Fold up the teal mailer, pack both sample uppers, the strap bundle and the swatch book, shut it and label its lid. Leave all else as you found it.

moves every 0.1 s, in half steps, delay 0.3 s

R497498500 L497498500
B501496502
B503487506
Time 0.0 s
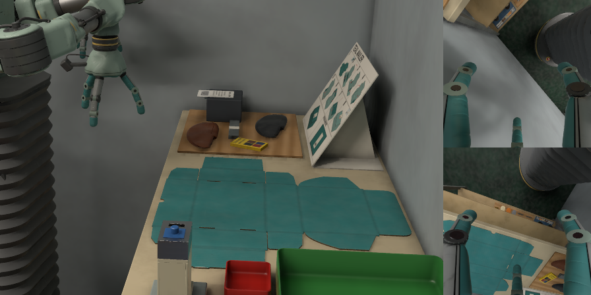C520 R436623667500600500521500598142t500418647i571541647m429541647e405574605 L403619814500600500480500402142t500582647i571459647m429459647e441560757

B506473512
B510460517
B513450522
B515443525
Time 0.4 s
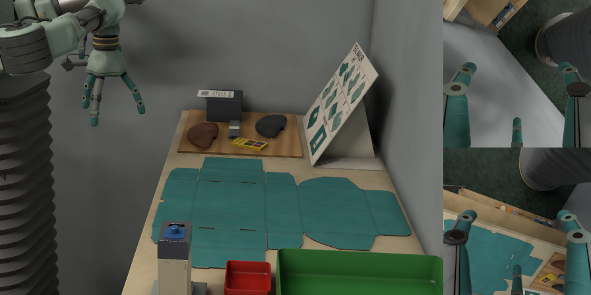C520 R437623666500600499520501598142t500418647i571541647m429541647e406574603 L402619813500600499481499402142t500582647i571459647m429459647e440560756

B515438527
B516438527
B515441526
B513447524
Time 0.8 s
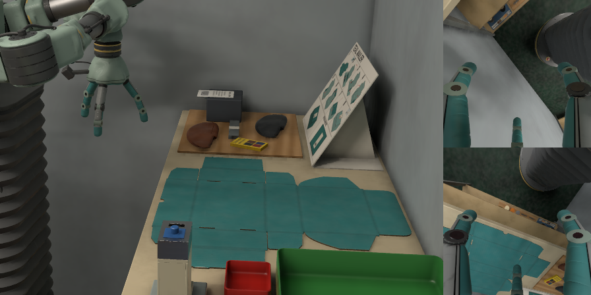C520 R441624649500600500513500599142t500418647i571541647m429541647e413574587 L396618793500600500487500401142t500582647i571459647m429459647e438560741

B511456520
B508467515
B505480508
R497496508
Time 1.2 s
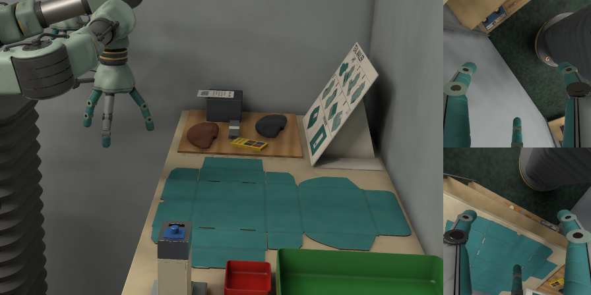C520 R446624633500600500506500600142t500418647i571541647m429541647e424574569 L391619773500600500495500400142t500582647i571459647m429459647e437560724

hold
hold
hold
hold
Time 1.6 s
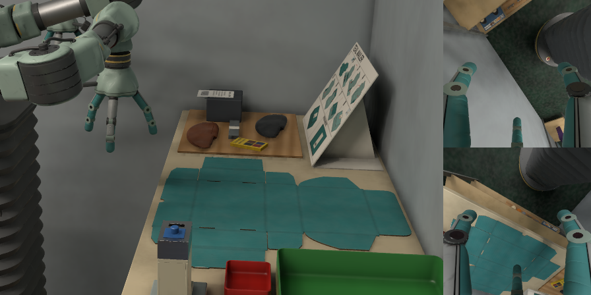C520 R448623628500600500504500600142t500418647i571541647m429541647e429574562 L390619767500600500497500400142t500582647i571459647m429459647e437560718

hold
L499496496
hold
hold
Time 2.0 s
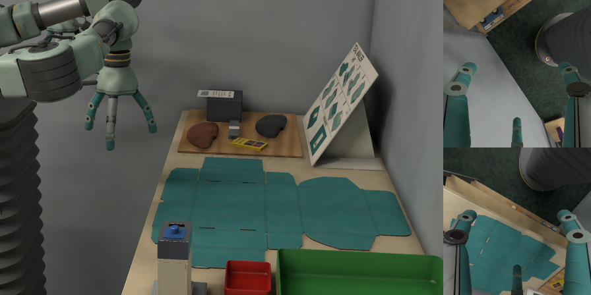C520 R448623629500600500504500600142t500418647i571541647m429541647e428574562 L390619768500600500497500400142t500582647i571459647m429459647e437560718

hold
hold
L499496499500502500500
L499494501501504501500
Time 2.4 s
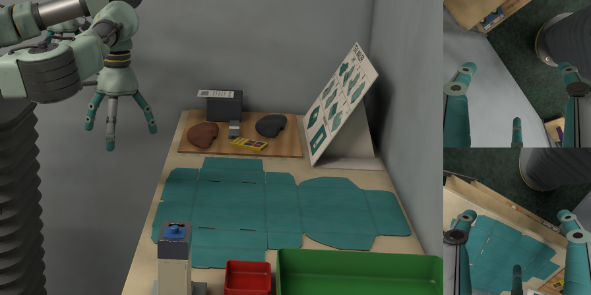C520 R448623628500600500504500600142t500418647i571541647m429541647e428574562 L390619768500600500497500400142t500582647i571459647m429459647e437560718

L500492503504508501500e504512490
L499490504504510501500e506516491
L500490506504512501500e507516490
L500488506506514503500e506518489
L501486507506518503500e507518487
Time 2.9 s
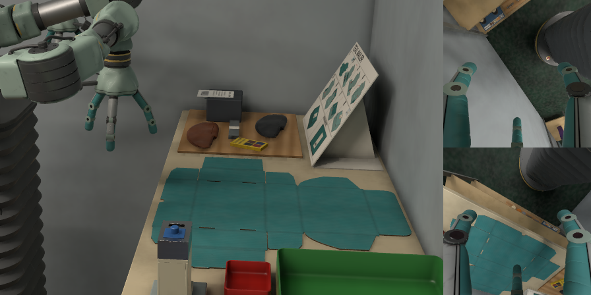C520 R448623628500600500504500600142t500418647i571541647m429541647e428574562 L390618768499600500495500400142t500582647i571459647m429459647e437560717

L501484507507520504500e507520484
L501482507509522506500e507520482
L503480508509524506500e508524483
L506478508510528507500e507526482
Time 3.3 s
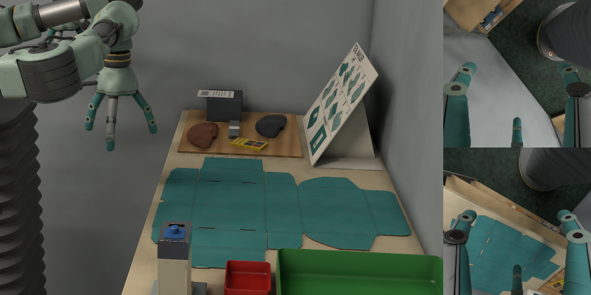C520 R448623628500600500504500600142t500418647i571541647m429541647e428574562 L391617770498600503487503401142t500582647i571459647m429459647e438562716

L507476510510532507500e507528484
L507474510510534510500e508530480
L509472508511536511500e507534482
L510472507511538511500e508534477
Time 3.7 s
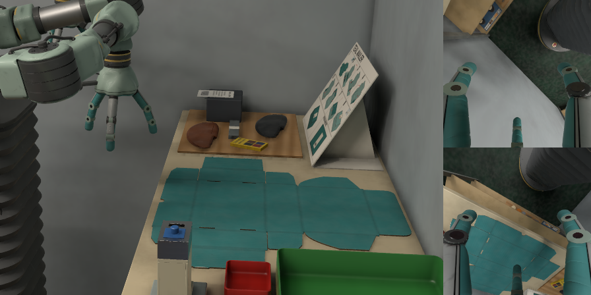C520 R448623628500600500504500600142t500418647i571541647m429541647e428574562 L391614771495600509473507404142t500582647i571459647m429459647e439565715

L513470507513540513500e507536476
L517468506511542514500e507538476
L518466504511546517500e507542476
L520466503511548520500e506542475
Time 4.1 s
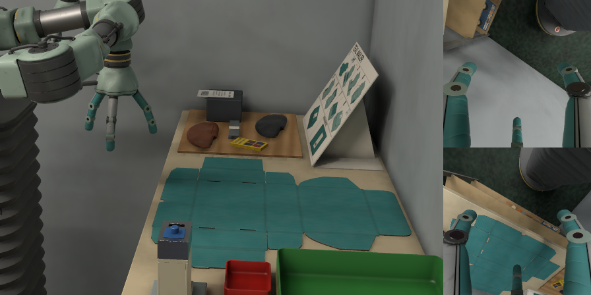C520 R448623628500600500504500600142t500418647i571541647m429541647e428574562 L393610773492598516453510412142t500582647i571459647m429459647e440569712

L521464501513550521500e506544472
L525464500513552521500e504542470
L530462496513554524500e501544473
L531464491513556527500e501550470
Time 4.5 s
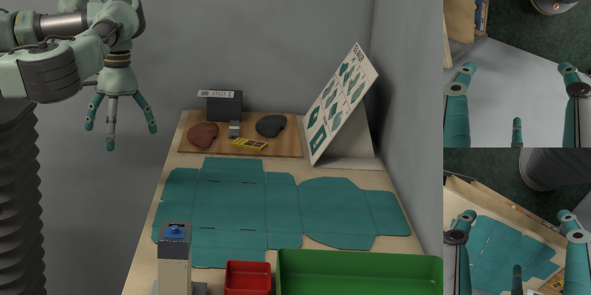C520 R448623628500600500504500600142t500418647i571541647m429541647e428574562 L396605774488596525431510428142t500582647i571459647m429459647e441575709

L534464489511558531500e500552472
L537464486510560532500e500552469
L541466481510562535500e497554469
L545468477511564537500e494554469
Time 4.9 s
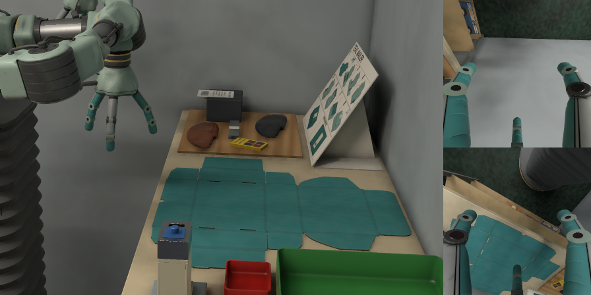C520 R448623628500600500504500600142t500418647i571541647m429541647e428574562 L401599774484592536412504453142t500582647i571459647m429459647e442582704

L548468474511566540500e494560466
L548470469510566544500e491558466
L551474463510568547500e489558466
L555476459510568549500e487560465
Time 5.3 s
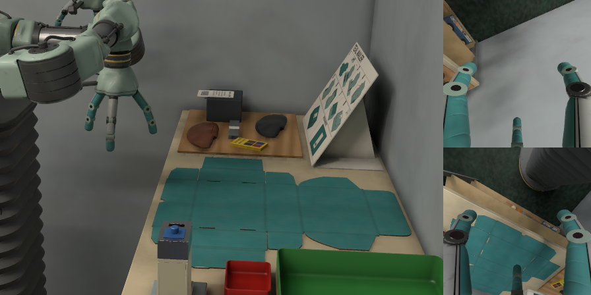C520 R448623628500600500504500600142t500418647i571541647m429541647e428574562 L408593772482586548402486487142t500582647i571459647m429459647e441590699

L558480453510568552500e484564465
L559484446510568555500e481564465
L559488440510570558500e479562465
L559494435510570561500e476562462
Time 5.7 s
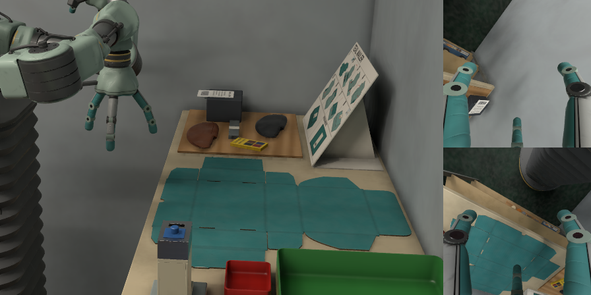C520 R448623628500600500504500600142t500418647i571541647m429541647e428574562 L417588767481578560411461523142t500582647i571459647m429459647e440599694

L558498430510570564500e474562463
L558504425510570566500e472562466
L559508418512570571500e467564465
L566506413522566566500e465568470
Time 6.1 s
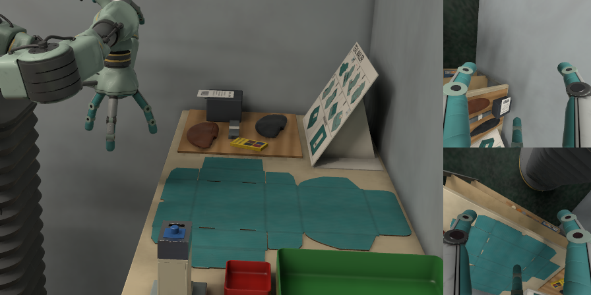C520 R448623628500600500504500600142t500418647i571541647m429541647e428574562 L428586758484568572444434550142t500582647i571459647m429459647e437609687

L572490428536546541500e472564494
L568472454545520503500e485554524
L561458479548500469500e497538548
L554456494546492450500e502530558
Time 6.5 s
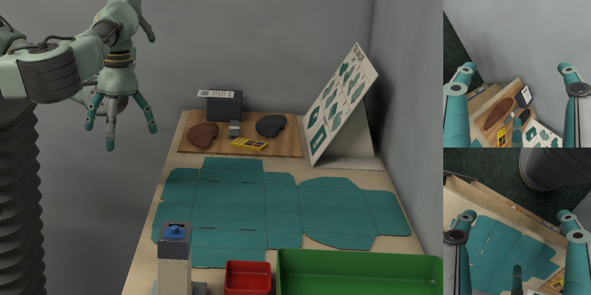C520 R448623628500600500504500600142t500418647i571541647m429541647e428574562 L438587745490557582496418557142t500582647i571459647m429459647e432620681

L552458496545494443500e503526562
L554462491544498442500e502526564
L555470487542502443500e499526564
L558476481542506443500e497524565
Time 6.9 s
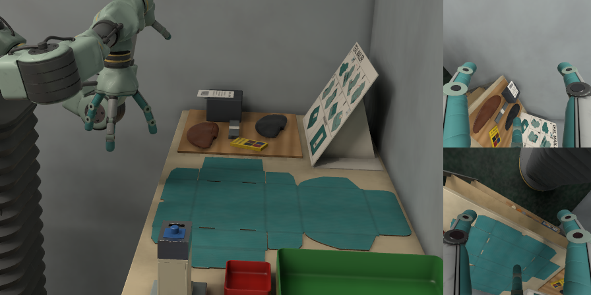C520 R448623628500600500504500600142t500418647i571541647m429541647e428574562 L450581739498533594494406533142t500582647i571459647m429459647e430627686

L559484480541512445500e495524565
L561492479539516446500e493524567
L561502479537520449500e492522568
L561510481534524449500e492520568
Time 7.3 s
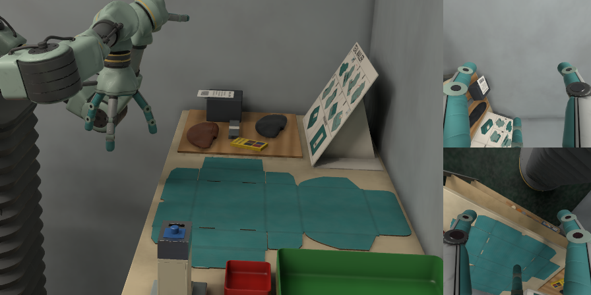C520 R448623628500600500504500600142t500418647i571541647m429541647e428574562 L460575737504508600463408509142t500582647i571459647m429459647e430632697

L555514487531524449500e489518568
L545516500527524448500e489516568
L535512513522522446500e488510567
L527512524521522445500e488508567
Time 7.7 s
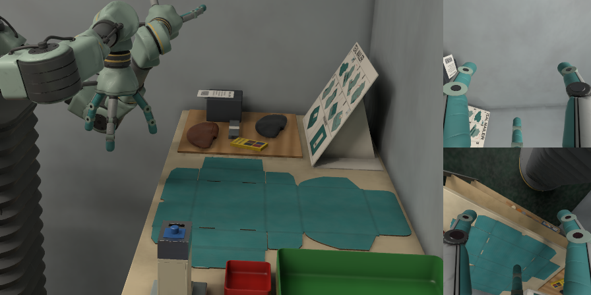C520 R448623628500600500504500600142t500418647i571541647m429541647e428574562 L471574733512483598437423494142t500582647i571459647m429459647e428635707

L523510528520524446500e486506565
L521510530520526446500e485506567
L521512532520530449500e485504564
L521514532520532452500e482502564
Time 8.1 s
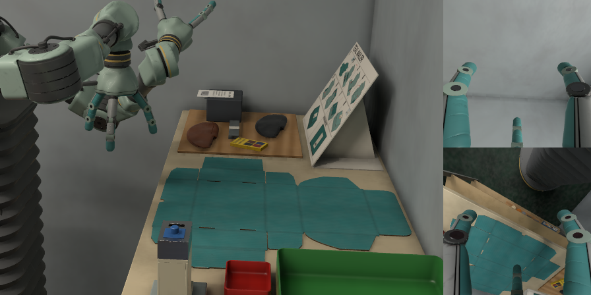C520 R448623628500600500504500600142t500418647i571541647m429541647e428574562 L478576734516464592416446493142t500582647i571459647m429459647e426638718

L521516532518534453500e480500562
L523518534518538456500e482498561
L521520535518540459500e480496562
L519516541531534469500e473494572
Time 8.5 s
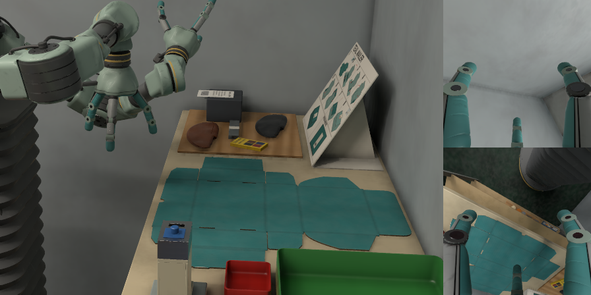C520 R448623628500600500504500600142t500418647i571541647m429541647e428574562 L482578739517448584403474503142t500582647i571459647m429459647e423639729

L511498537574498497500e464488591
L507486518622442531500e457482603
L511490489653394547500e455472605
L514500455654376537500e462464589
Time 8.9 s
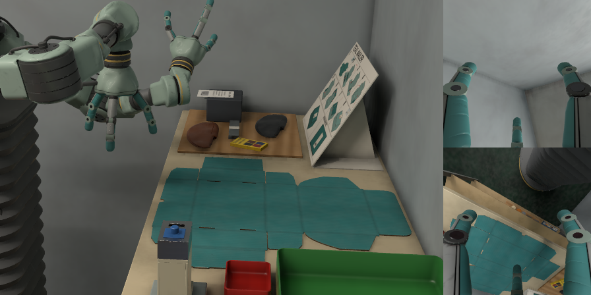C520 R448623628500600500504500600142t500418647i571541647m429541647e428574562 L486581745519434573403496522142t500582647i571459647m429459647e419639740

L508506429641386513500e478454571
L497508410627406491500e492446557
L491516404620422475500e497442548
L491532412614432467500e500442542
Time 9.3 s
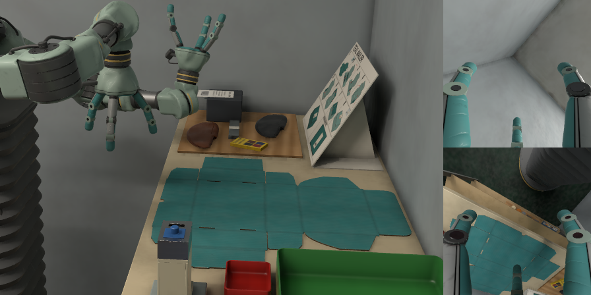C520 R448623629500600500504500600142t500418647i571541647m429541647e428574562 L488579743518403516408478467142t500582647i571459647m429459647e411635757

L494554429612438461500e499444538
L497572449609444456500e497444537
L501588470607448454500e493446535
L506598491606454453500e492448534
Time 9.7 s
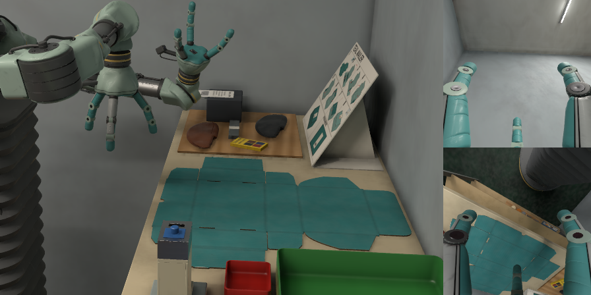C520 R448623628500600500504500600142t500418647i571541647m429541647e428574562 L488582727518412456438525426142t500582647i571459647m429459647e409626767

L509606514604458451500e487450533
L509612537602464451500e486452531
L507614561600470453500
L506612576600478456500
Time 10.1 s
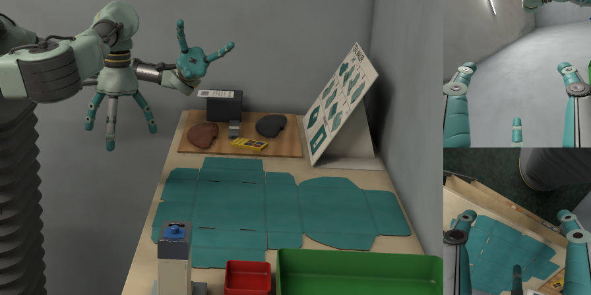C520 R448623629500600500504500600142t500418647i571541647m429541647e428574562 L489598720521448417473579444142t500582647i571459647m429459647e407618774

L507602581596484460500
L516584555589494467500
L531558508579502474500
L549526453569508481500
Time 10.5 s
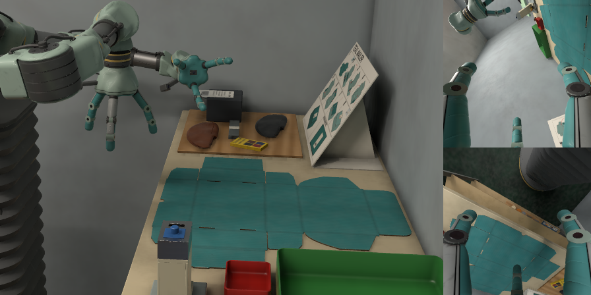C520 R448623629500600500504500600142t500418647i571541647m429541647e428574562 L491619728531495405504600496142t500582647i571459647m429459647e403610780

L562498418562510483500
L566476405558510481500
L565462409554508477500
L563450416552506473500
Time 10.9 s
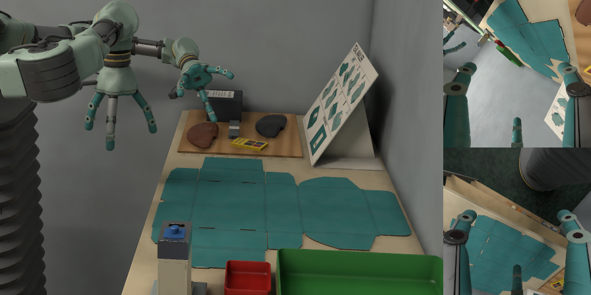C520 R448623629500600500504500600142t500418647i571541647m429541647e428574562 L496632733534534412521588542142t500582647i571459647m429459647e405603780

L562440423549504470500
L560428428547504467500
L558420430544502464500
L553414435541502464500
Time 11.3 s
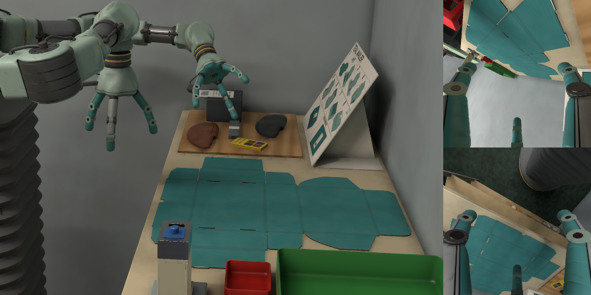C520 R448623628500600500504500600142t500418647i571541647m429541647e428574562 L508628719535556425533568566142t500582647i571459647m429459647e416594771

L546414439539502463500
L537426446538502467500
L521450456538504476500
L506486469540504489500
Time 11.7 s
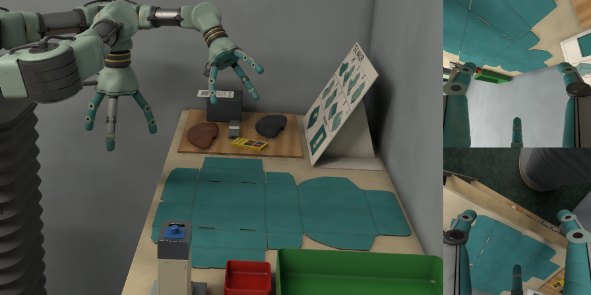C520 R448623628500600500504500600142t500418647i571541647m429541647e428574562 L519617708546566441545541580142t500582647i571459647m429459647e424583763

L493520487541504498500
L482544501541502507500e518488467
L476554513541500513500e514494472
L475554517538498513500
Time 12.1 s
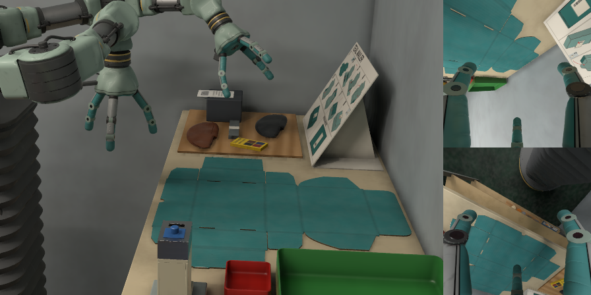C520 R448623628500600500504500600142t500418647i571541647m429541647e428574562 L524608701554571455551515585142t500582647i571459647m429459647e427574756

L476548521535498513500
L476542521531498511500
L480534523530498510500
L482528521525498508500
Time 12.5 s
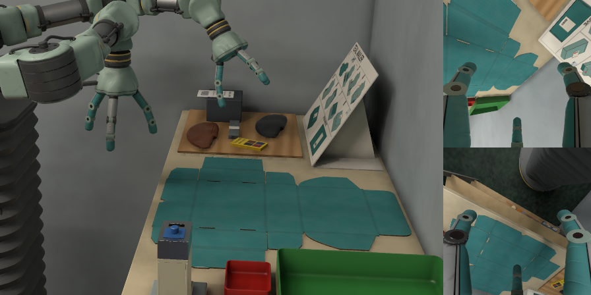C520 R448623628500600500504500600142t500418647i571541647m429541647e428574562 L521617702550582472551498586142t500582647i571459647m429459647e429571752

L485520518523498506500
L486516517520498506500e508504483
L489512514516498504500
L490510510511498503500
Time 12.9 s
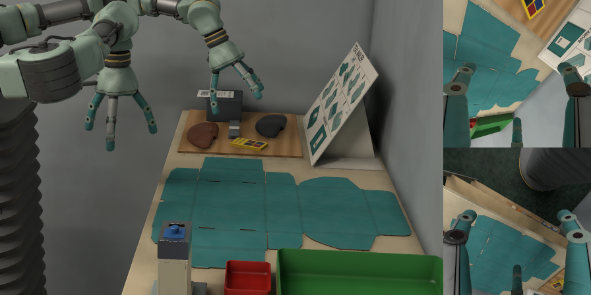C520 R448623628500600500504500600142t500418647i571541647m429541647e428574562 L518624706545588488551486585142t500582647i571459647m429459647e430569750

L493506507508498503500
hold
L496498501
hold
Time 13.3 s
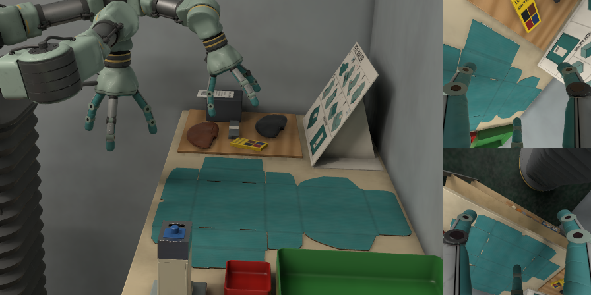C520 R448623628500600500504500600142t500418647i571541647m429541647e428574562 L516626709543590497550479584142t500582647i571459647m429459647e430569749

hold
hold
hold
L494494497
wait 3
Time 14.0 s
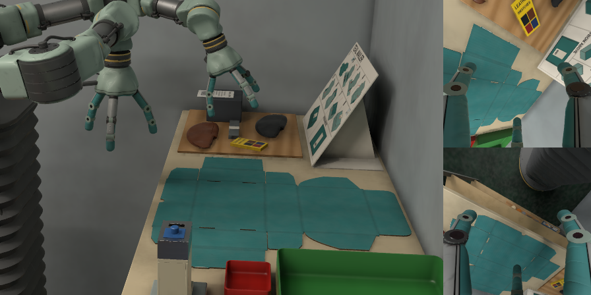C520 R448623628500600500504500600142t500418647i571541647m429541647e428574562 L516627710542591499550478584142t500582647i571459647m429459647e431569748

R516500490499496496500 L516504499
R538504479499492490500t500501500i499500500m501500500 L540514497500502503500t500499500i499501500m501501500
R569510464497488483500t500505502i494496503m506496503 L566526495t500495502i493504503m507504503
R593514451496484476500t500503500i497498500m502499500 L582536494501500499500t500497500i497502500m503502500
R607518443494480472500t500505502i493496503m507496503 L576542494500500486500t500495502i493504503m507504503
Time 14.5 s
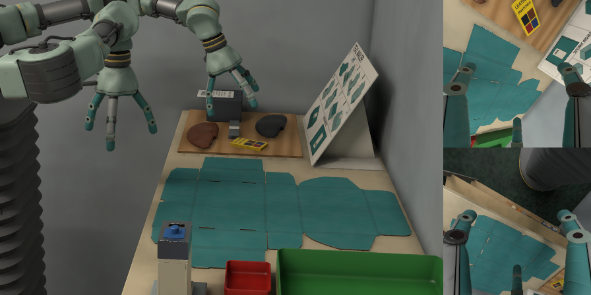C520 R449623628500600500504500600142t500418647i571541647m429541647e428574562 L516627710542591499550478584142t500582647i571459647m429459647e431569748

R613516440494478469500t500514503i481489504m519489504 L564546495500500472500t500486503i482510504m518510504
R614516441494478469500t500502499i499500498m501499498 L548544500498500459500t500498499i499501499m501501499
R613516443494478469500 L542544500498500453500t500501498i503498497m497498497
R614518444494478469500t500497497i507504496m493504496 L538544498497500452500t500503497i506496496m494496496
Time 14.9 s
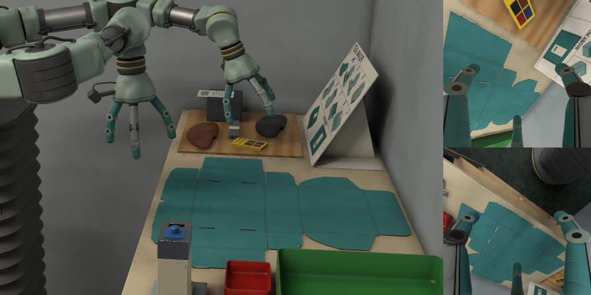C520 R463626621511599498495502600138t500422648i566538648m433538648e427574559 L529633709542591499551478583137t500578648i566462648m434462648e437576735

R614520441493480468500t500502499i500500498m500500498 L537548497497500458500t500498499i501499498m499499498
R614526441491480466500t500504500m503498500 L533552496497500466500t500495499i498501499m502501499
R613532440489482466500t500506501i492495502m508496502 L528556494498502476500t500494501i496502501m504503501
R611534444489482466500t500517502i479488502m521488502 L524556496t500484501i482510502m518510502
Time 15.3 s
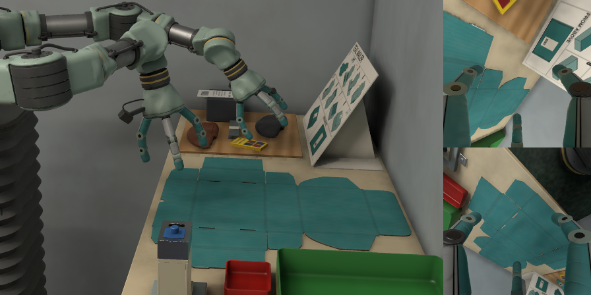C520 R483629612528596498483507598131t500426647i563537647m437536647e425577556 L538640709562578499544467583129t500574647i563464648m437464648e437584739

R611536444487482465500t500503500i497498500m503499500 L518554499t500497500i497502500m503502500
R610538446487482465500i503502498m497502498 L511542500i500500499m500500499
R610538446486482463500t500497499i500500499m500500499 L504526499t500502500i499501499m502501499
R610538446486482463500t500508500i488493499m512493499 L500512500t500493501i488507500m512507500
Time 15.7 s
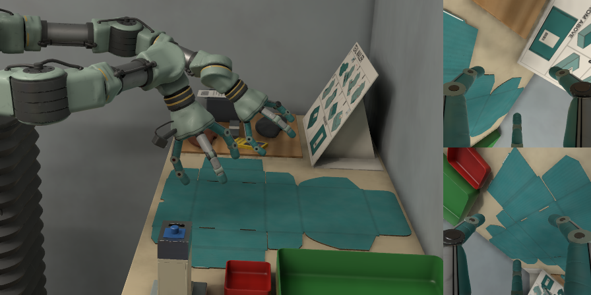C520 R503634602546589497474516595111t500435648i554531648m446531648e426583555 L544650709574567497539461583114t500565648i557467648m443467648e437594738

R607538446487482465500t500502499i501500499m499500499 Lt500501499i502499499m498499499
R596542454489486469500t500500499i505503499m495502499 Lt500503499
R580546464491488475500t500498499m493504499 L494496500m491495499
R558554479i503502500
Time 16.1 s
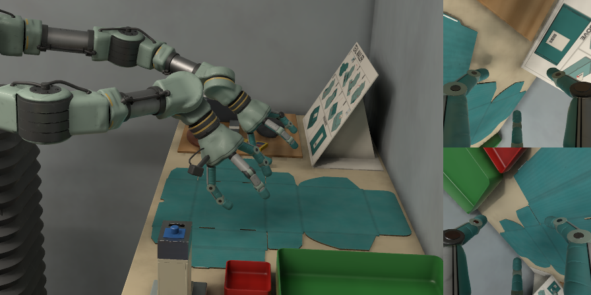C520 R523640593562578497469529590102t500437647i549529647m450529647e427592557 L546656709574567497539461583103t500562648i551471647m450471647e437599734

R538558490
R521554498
R510542501
R503524500
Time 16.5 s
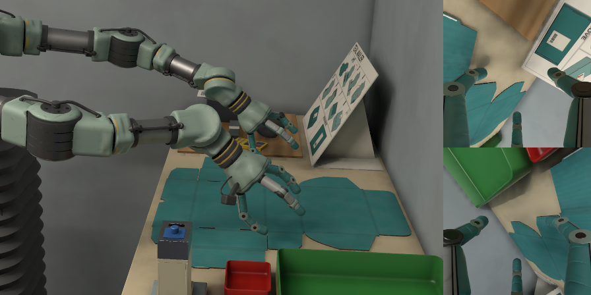C520 R539648586573568498467539586108t500438646i554531646m446531646e429601563 L546656709574567497539461583113t500565647i556468647m444468647e437599734

R499510501
hold
hold
hold
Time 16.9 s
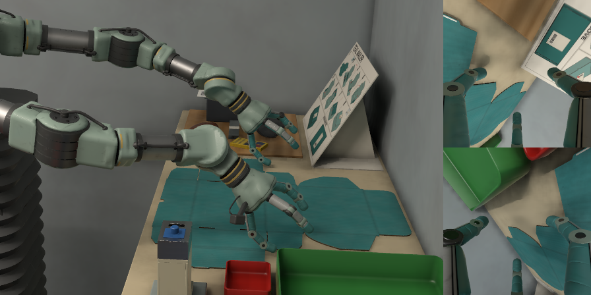C520 R542656586574567498467539586108t500438646i554531647m446531646e430606569 L546656709574567497538461583114t500565647i556467646m444467647e437599734

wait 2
R493492501 L493496499
hold
R492492500
R493494501
hold
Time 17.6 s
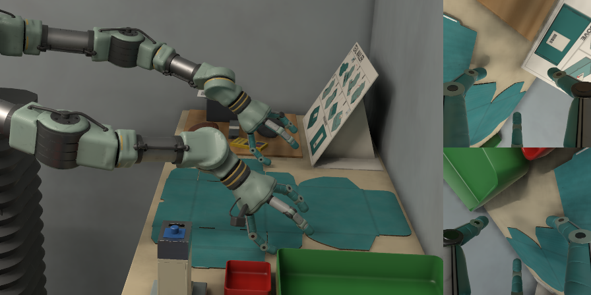C520 R542657586574567498467539586108t500438646i554531647m446531646e430607569 L546656709574567497539461583114t500565647i556467646m444467647e437599734

hold
hold
R494498500 L494498500
R493500499 L494502497
R494504497 L494506497
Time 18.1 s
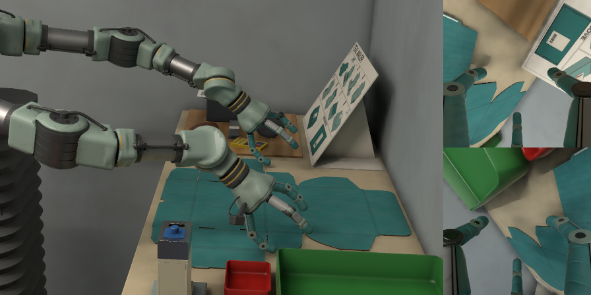C520 R542656586574567498467539586108t500438646i554531647m446531646e430606568 L546656709574567497538461583114t500565647i556467646m444467647e437599735

R494506497 L494508494
R494508497 L496508496
R494508497 L496506496
R493508496 L494506497
R493506496 L493506496
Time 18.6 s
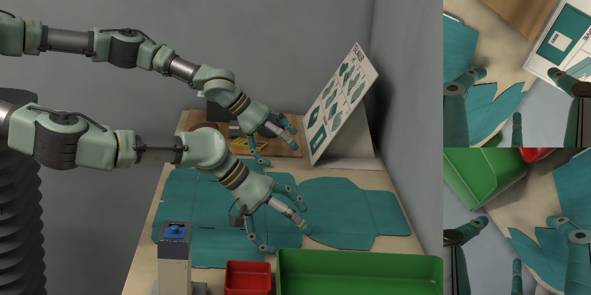C520 R542657586574567498467539586108t500438646i554531647m446531646e430607568 L546657708574567497539460583114t500565647i556467646m444467647e437599734

R493508496500502500500 L496510496
R496496501500500500500 L497496500i502498500
Li503497500
Ri504501499 Li504496500
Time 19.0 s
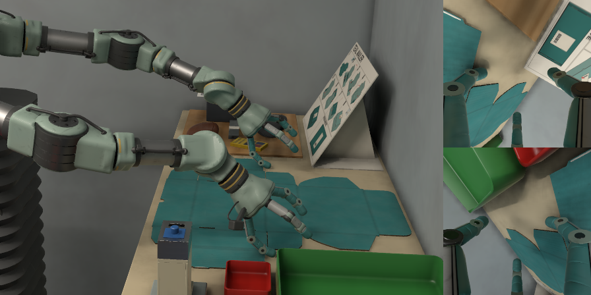C520 R541658585574567498467539586107t500438646i552531647m446531646e430608568 L546658708574567497539460583113t500565647i555469646m444467647e438600733

Ri504501499 Li504497500
Li504497500
Ri504501500 Li504497500
R494496500499502499500 L492498500
